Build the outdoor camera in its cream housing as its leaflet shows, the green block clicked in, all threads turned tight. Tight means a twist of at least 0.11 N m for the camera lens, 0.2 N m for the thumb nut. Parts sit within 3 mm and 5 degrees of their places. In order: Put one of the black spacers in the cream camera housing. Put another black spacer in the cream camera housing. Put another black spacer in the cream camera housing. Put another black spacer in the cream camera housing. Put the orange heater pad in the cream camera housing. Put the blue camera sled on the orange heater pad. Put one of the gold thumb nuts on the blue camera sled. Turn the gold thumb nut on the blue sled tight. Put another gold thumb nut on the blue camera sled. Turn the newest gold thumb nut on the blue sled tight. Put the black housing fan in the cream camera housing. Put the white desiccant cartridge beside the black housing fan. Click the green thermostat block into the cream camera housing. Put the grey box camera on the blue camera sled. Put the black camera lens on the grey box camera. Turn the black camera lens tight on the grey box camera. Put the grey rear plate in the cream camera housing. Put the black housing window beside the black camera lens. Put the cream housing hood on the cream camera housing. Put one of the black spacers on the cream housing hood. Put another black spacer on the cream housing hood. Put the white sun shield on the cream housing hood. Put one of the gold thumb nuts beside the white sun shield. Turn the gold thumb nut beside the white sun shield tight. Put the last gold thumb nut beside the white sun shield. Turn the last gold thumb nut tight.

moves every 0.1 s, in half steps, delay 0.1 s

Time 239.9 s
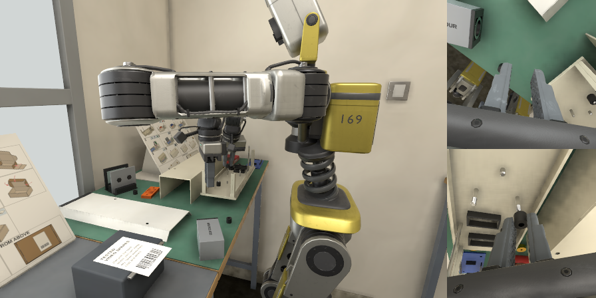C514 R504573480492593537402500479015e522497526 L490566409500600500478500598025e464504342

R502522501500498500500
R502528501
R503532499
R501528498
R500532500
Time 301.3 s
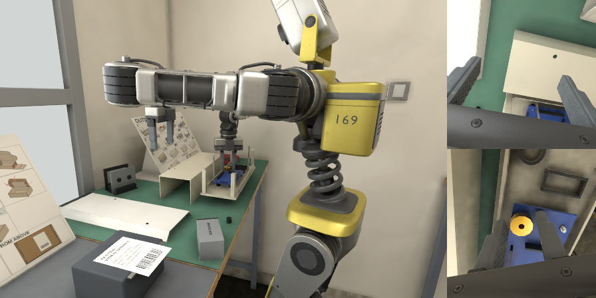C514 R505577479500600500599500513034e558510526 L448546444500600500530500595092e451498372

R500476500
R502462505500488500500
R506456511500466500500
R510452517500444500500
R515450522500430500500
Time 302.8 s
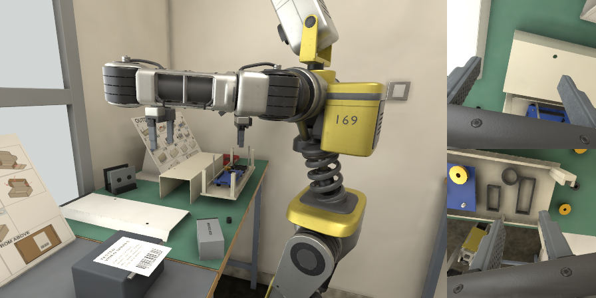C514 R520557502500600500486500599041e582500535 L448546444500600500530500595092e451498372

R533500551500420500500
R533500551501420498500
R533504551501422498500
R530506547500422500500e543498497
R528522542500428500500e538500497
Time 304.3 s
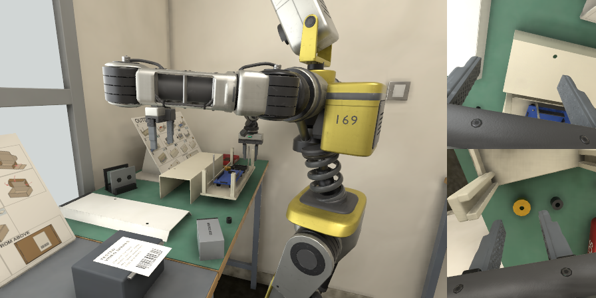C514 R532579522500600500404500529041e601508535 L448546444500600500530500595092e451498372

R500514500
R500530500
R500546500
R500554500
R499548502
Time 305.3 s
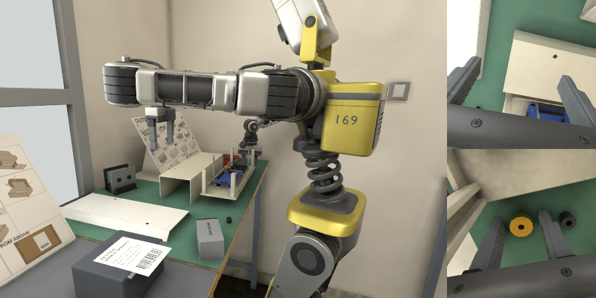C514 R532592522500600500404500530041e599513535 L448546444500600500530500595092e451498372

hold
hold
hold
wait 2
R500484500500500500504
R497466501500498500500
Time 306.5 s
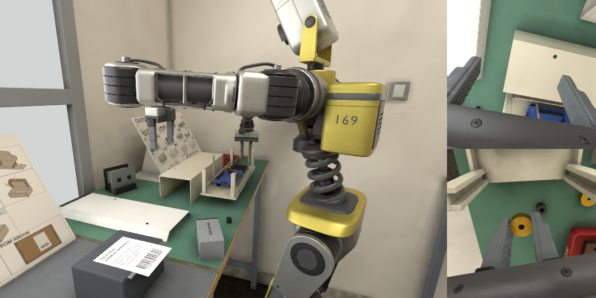C514 R526574523500600500400500508023e597507535 L448546444500600500530500596092e451498372

R457404499500454500500
R459430469500452500500
R460458435500450500500
R465482409500452500500
R471500399500454500500
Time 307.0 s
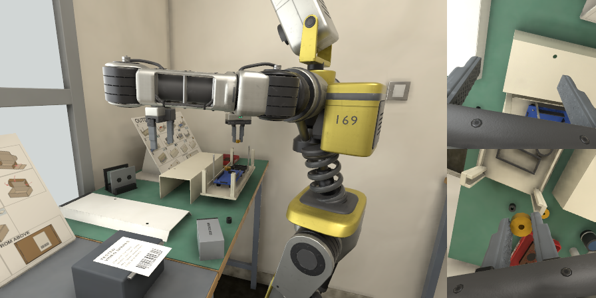C514 R516556517500600500405500469023e586499535 L448546444500600500530500595092e451498372

R487520399500454500500
R501536400500454500500
R513546403500456500500 L500500500
R518548406497456501500e456518486
R518546412497458501500
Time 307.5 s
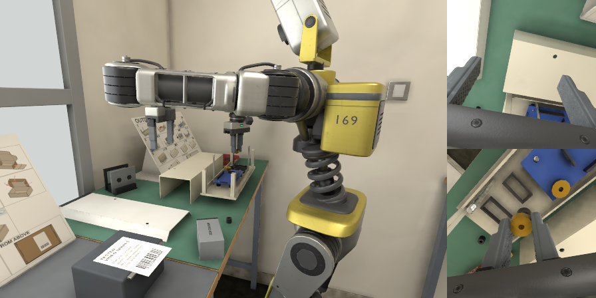C514 R515563488500600500429500429023e572502533 L448546444500600500530500595092e451498372

R514542426500464500500
R509536454500478500500
R504530480
R502518496
R500506500500500500500
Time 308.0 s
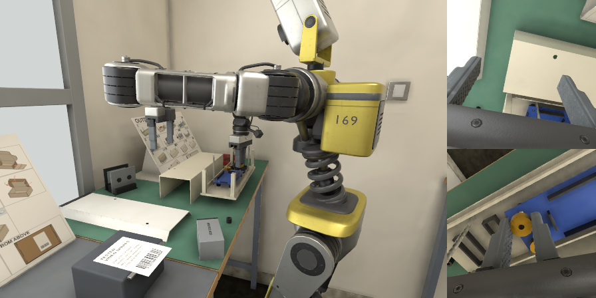C514 R517573475500600500446500416023e564507530 L448546444500600500530500595092e451498372

hold
hold
R500508500
R500516500
R500518500
R500514500
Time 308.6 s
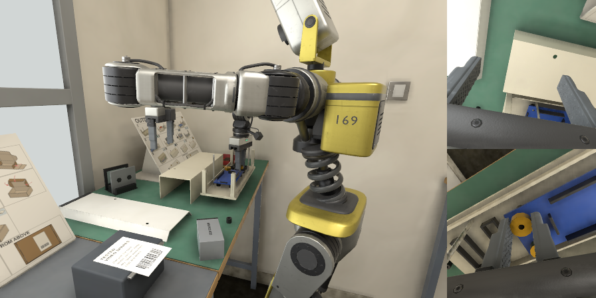C514 R517575475500600500446500416023e563509529 L448546444500600500530500595092e451498372

R500510500
hold
hold
R499504502500548500500
R499504502500596500500
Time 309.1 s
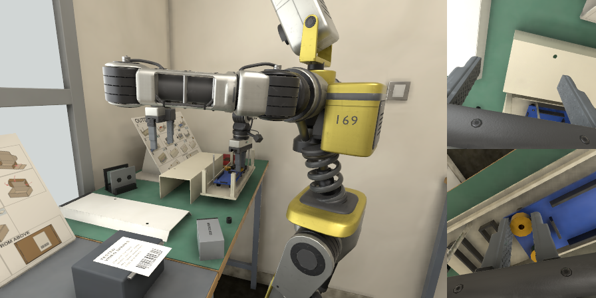C514 R517577475500600500444500417023e563509529 L448546444500600500530500595092e451498372

R499504502500620500500
R499504502500622500500
R499504502500622500500e503510499
R499504502500622500500
R499504502500622500500
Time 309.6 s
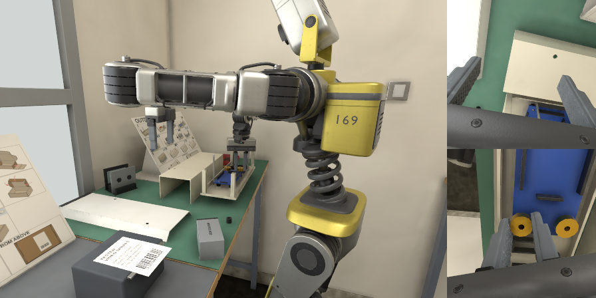C514 R517577475500600500400500509023e564513529 L448545444500600500530500595092e451498372

R499504502500622500500
R497504501500622500500
R497504501500622500500
R497504501500622500500
R497504501500622500500
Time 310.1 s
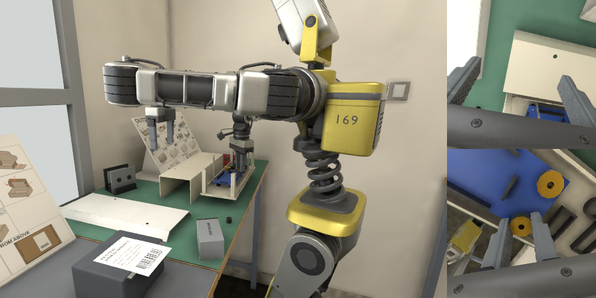C514 R517577475500600500463500593023e565518529 L448546444500600500530500595092e451498372

R497504501500622500500
R497502501500624500500e503516497
R497502501500624500500
R499502502500622500500
R499502502500622500500
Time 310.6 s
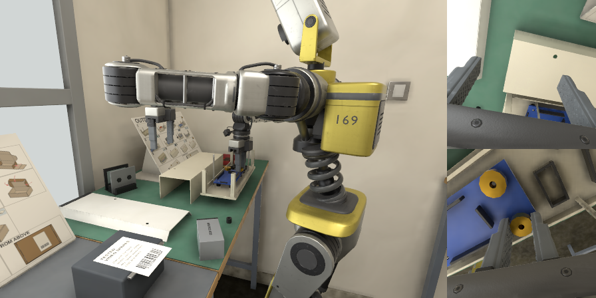C514 R517577475500600500558500582023e567523528 L448546444500600500530500595092e451498372

R499502502500622500500
R499502502500622500500
R499502502500614500500
R499502502500574500500
hold
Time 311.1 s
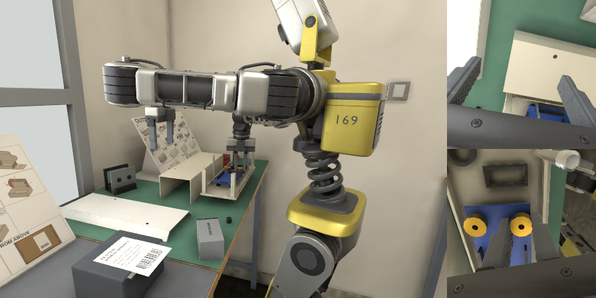C514 R517577475500600500598500481023e568529526 L448545444500600500530500595092e451498372

hold
hold
R499502502500452500510e496484505
R499502502500402500509
R499502502500380500500
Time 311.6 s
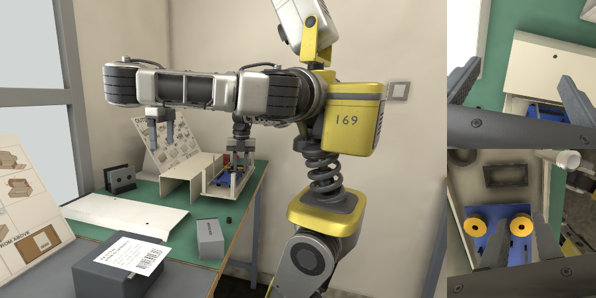C514 R517577475500600500600500498033e568528526 L448546444500600500530500595092e451498372

R500500500500378500500
R500500500500378500500
R500500500500378500500
R500500500500378500500
R500500500500378500500e495472507
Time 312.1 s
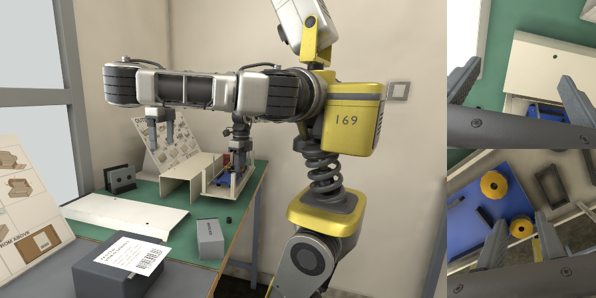C514 R517577475500600500546500589032e567523528 L448546444500600500530500595092e451498372

R500500500500380500500
R500500500500380500500
R500500500498378499500
R500498500500378500500
R500500500500378500500
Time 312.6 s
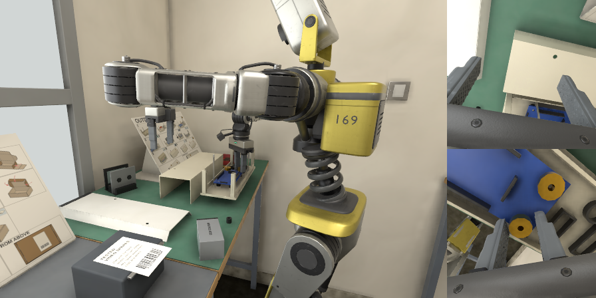C514 R517577475500600500441500581032e565517529 L448546444500600500530500595092e451498372

R500500500500378500500
R500500500500378500500
R500500500498378499500
R500500500498378499500e496482500
R500500500500380500500
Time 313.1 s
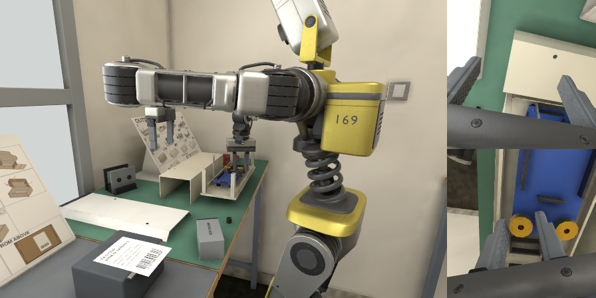C514 R517577475500600500401500483032e564514529 L448546444500600500530500595092e451498372

R500500500500380500500
R500500500500378500500
R500500500500378500500
R500500500500378500500e494478499
R500500500500378500500
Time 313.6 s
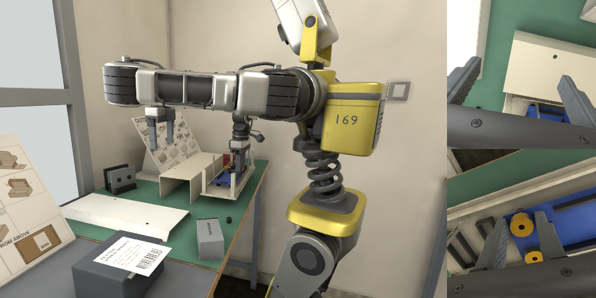C514 R517577475500600500471500404032e563510529 L448546444500600500530500595092e451498372

R500500500500394500484
R500500500500478500500
R500500500500566500500
R499500502500612500500
R499500502500622500500
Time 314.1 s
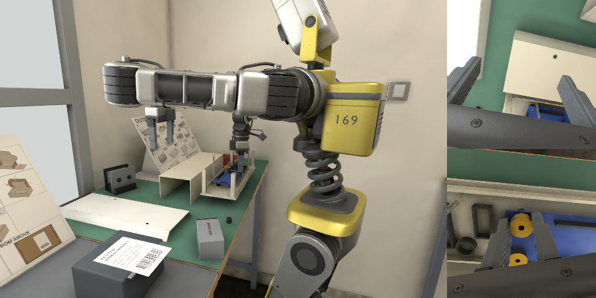C514 R517577475500600500491500400025e563508529 L448546444500600500530500595092e451498372

R499500502500622500500
R499498502500622500500
R499498502500622500500e501508498
R499498502500622500500
R499498502500622500500
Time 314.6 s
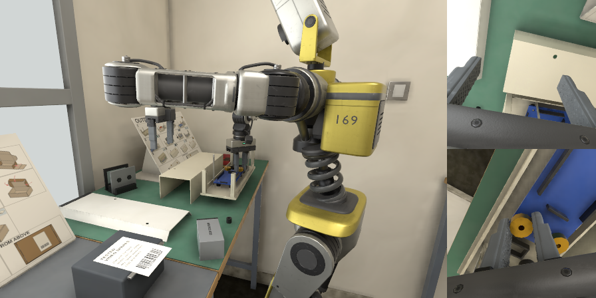C514 R517577475500600500407500463025e564512529 L448546444500600500530500595092e451498372

R499498502500622500500
R499498502500622500500
R499498502500622500500
R499498502500622500500
R499498502500622500500e502514496
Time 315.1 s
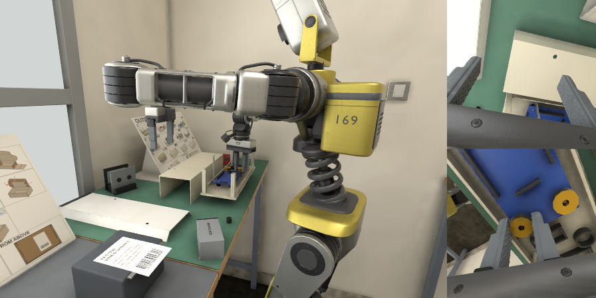C514 R517577475500600500426500567025e565516529 L448546444500600500530500595092e451498372

R499498502500622500500
R499498502500622500500
R499498502500622500500
R499498502500622500500
R499498502500622500500e503514497
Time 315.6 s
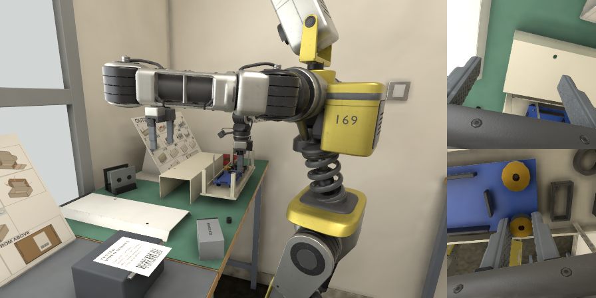C514 R517577475500600500527500596025e566521528 L448546444500600500530500595092e451498372

R499498502500622500500
R499498502500622500500
R499498502500622500500
R499498502500622500500
R499498502500614500500
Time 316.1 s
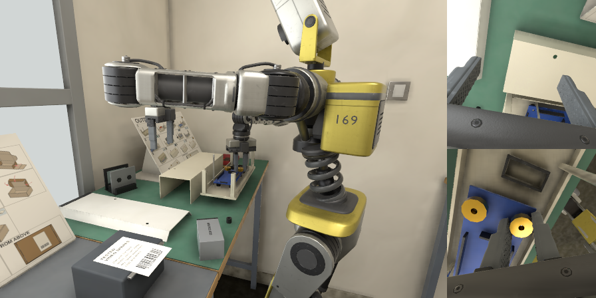C514 R517577475500600500598500518025e567526527 L448546444500600500530500595092e451498372

R499498502500572500500
hold
R499498502500504500500
hold
R499498502500492500510
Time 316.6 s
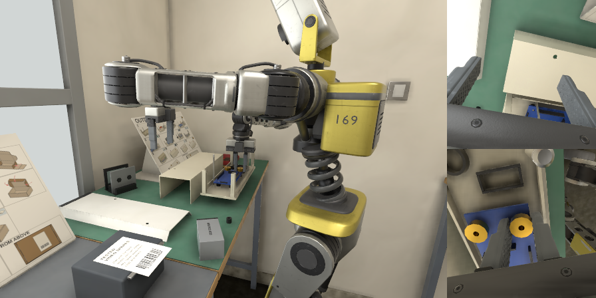C514 R517577475500600500597500475025e568530526 L448546444500600500530500595092e451498372

R499498502500450500507e497482507
R499498502500404500500
R500498500500382500500
R501500498500380500500
R500500500500378500500
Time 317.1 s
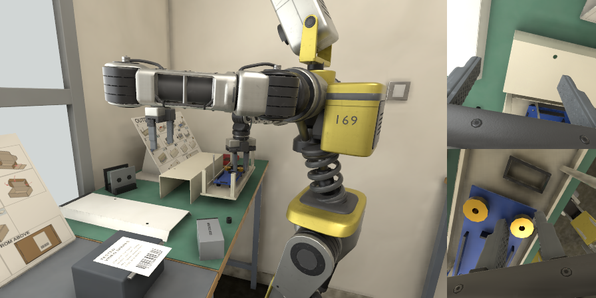C514 R517577475500600500591500541032e567526527 L448546444500600500530500595092e451498372

R500500500500378500500
R500500500500378500500
R501500498500378500500e496476505
R500500500500378500500
R500500500500378500500
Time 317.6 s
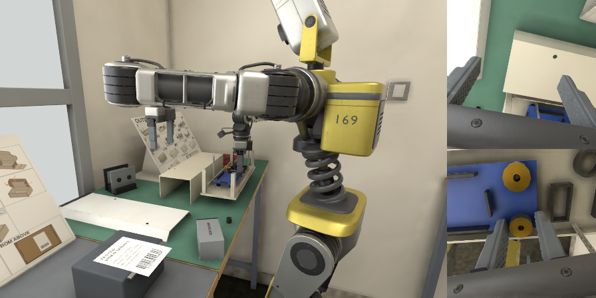C514 R517577475500600500503500600032e566521528 L448545444500600500530500595092e451498372

R500500500498380499500
R500498500498380499500
R500500500500378500500
R500500500500378500500
R500500500500378500500e493478501
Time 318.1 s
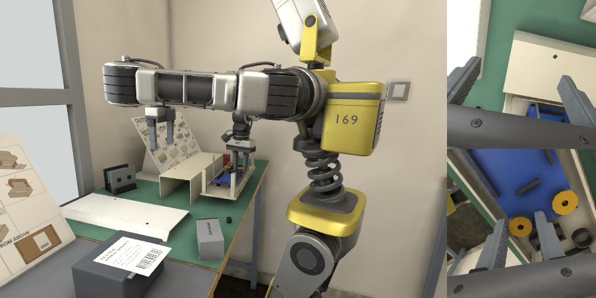C514 R517577475500600500412500548032e565516529 L448546444500600500530500595092e451497372

R500500500500378500500
R500500500500378500500
R500500500500378500500
R500500500500380500500
R500500500500380500500
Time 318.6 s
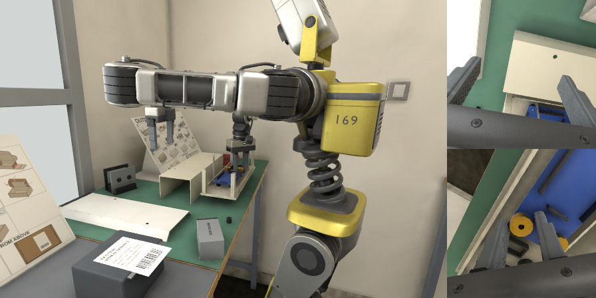C514 R517577475500600500412500452032e564511529 L448546444500600500530500596092e451498372

R500500500500378500500
R500500500500378500500
R500500500501378498500e492480499
R500500500500394500484
R500498500500476500500
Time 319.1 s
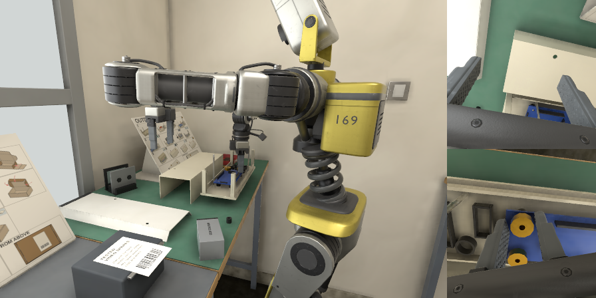C514 R517577475500600500514500401032e563508529 L448546444500600500530500595092e451498372

R499500502500566500500
R499500502500614500500
R499500502500622500500
R499500502500622500504e503512499
R499500502500622500500
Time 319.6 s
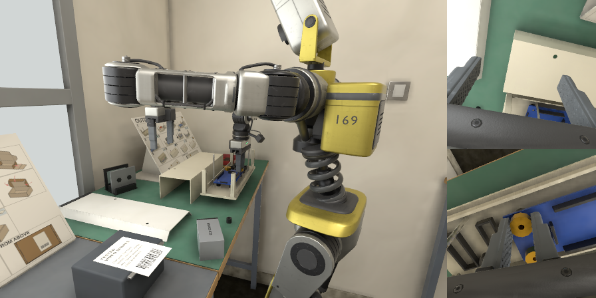C514 R517577475500600500449500414023e563509529 L448546444500600500530500595092e451498372

R500498500500622500500
R500498500500622500500
R500498500500622500500
R500498500500622500500e503510499
R500498500500622500500
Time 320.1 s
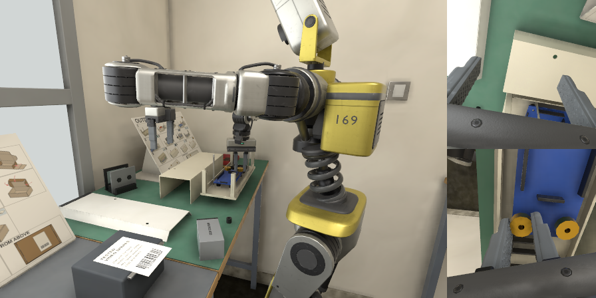C514 R517577475500600500400500496023e565514529 L448546444500600500530500595092e451498372

R497498501500622500500
R497498501500622500500
R497498501500622500500
R497498501500622500500
R497498501500622500500e503512499
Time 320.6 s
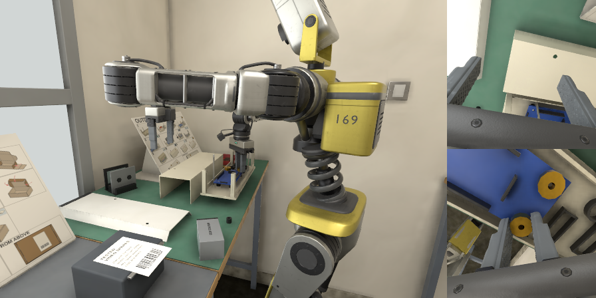C514 R518577475500600500462500593023e566518529 L448546444500600500530500595092e451497372

R497498501500622500500
R497498501500622500500
R497498501500622500500
R497498501500622500500
R497498503500622500500
